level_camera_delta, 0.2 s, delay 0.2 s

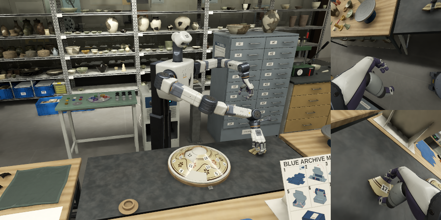R 582 825 1241, 1 100 9, 11 9 -99, 48, tips 15 14 124, 24 77 125, 6 77 125, -10 40 65, -21 39 59. L 621 637 1735, -29 94 19, -78 -34 52, 51, tips 15 -14 125, 24 -80 125, 7 -80 125, -10 -40 66, -22 -39 59. Base. Camera 849, -1 40 92, 100 2 0

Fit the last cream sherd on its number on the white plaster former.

R495466498503495502483t500514499i500494499m500494499r500500495l501500496 L500500500500500500501t500500500i500500500r500500499l500500500 B500500500
